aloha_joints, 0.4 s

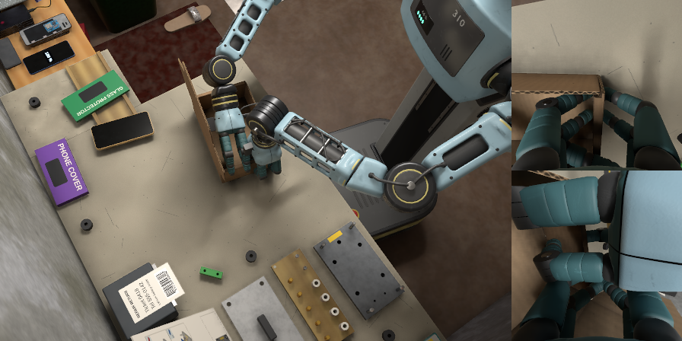R joints 66 20 -86 60 136 -42 -80, 572 58 74, 10 88 -47, 6 47 88, 0, tips 19 4 125, 19 10 133, -19 11 132, -19 4 127. L joints 68 16 -80 75 68 -89 -31, 508 53 29, 0 4 -100, -3 100 4, 7, tips 18 12 127, 19 -11 127, -19 -12 127, -19 11 127. Torso joints 703. Base. Camera 745 471 1114, -18 -35 -92, -93 35 5
[1.181, 0.283, -1.400, 1.301, 1.178, -1.557, -0.547, 0.07, 0.018, 0.012, 0.127, 0.019, -0.011, 0.127, -0.019, -0.012, 0.127, -0.019, 0.011, 0.127, 1.145, 0.357, -1.493, 1.045, 2.381, -0.727, -1.401, 0.00, 0.019, 0.004, 0.125, 0.019, 0.010, 0.133, -0.019, 0.011, 0.132, -0.019, 0.004, 0.127, 0.703, 0.000, 0.000, 0.000]

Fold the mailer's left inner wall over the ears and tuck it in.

[1.179, 0.282, -1.400, 1.295, 1.180, -1.552, -0.554, 0.29, 0.018, 0.024, 0.131, 0.019, -0.024, 0.130, -0.019, -0.024, 0.130, -0.019, 0.024, 0.130, 1.129, 0.347, -1.488, 1.025, 2.380, -0.722, -1.426, 0.00, 0.018, 0.020, 0.113, 0.019, -0.036, 0.094, -0.019, -0.034, 0.096, -0.019, 0.034, 0.099, 0.702, 0.000, 0.000, -0.001]
